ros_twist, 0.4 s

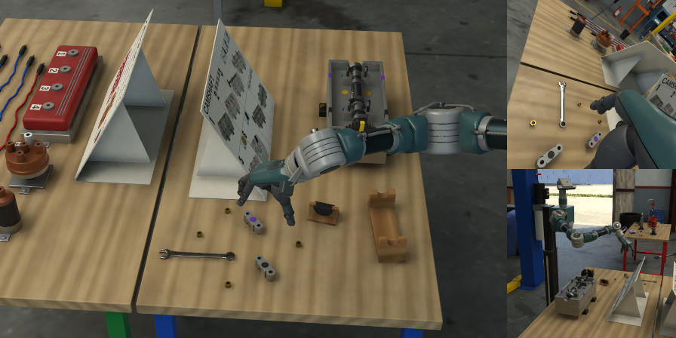R 679 -212 196, 4 -3 -100, 88 -47 5, 96, tips 15 -12 123, 23 104 125, 6 106 126, -9 40 66, -22 39 59. Base. Camera 628 986 1308, 5 -77 -64, -100 -6 0

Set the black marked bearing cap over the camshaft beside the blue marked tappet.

twist: {linear: {x: 0.001, y: -0.003, z: -0.036}, angular: {x: 0.01, y: 0.01, z: -0.22}}
gripper: {position: 0.084}
thumb: {thumb_x: 0.000, thumb_y: 0.022, thumb_z: 0.002}
index: {index_x: -0.001, index_y: -0.015, index_z: 0.002}
middle: {middle_x: 0.000, middle_y: -0.020, middle_z: -0.002}
ring: {ring_x: 0.000, ring_y: 0.000, ring_z: 0.000}
little: {little_x: 0.000, little_y: 0.000, little_z: 0.000}
cmd_vel: {linear: {x: 0.000, y: 0.000}, angular: {z: 0.000}}
